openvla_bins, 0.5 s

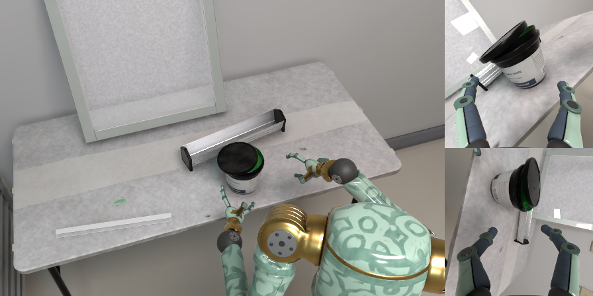R 198 51 1332, -62 -4 79, -42 -83 -37, 52, tips 0 -32 97, 0 32 97. L 45 139 1377, 15 -64 75, 85 47 23, 83, tips 0 53 95, 0 -52 95. Camera 1919, -3 -69 -73

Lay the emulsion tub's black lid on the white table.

128 128 128 128 128 128 160 128 128 128 128 128 128 119 122 124 144 122 168 200 128 115 130 128 139 130
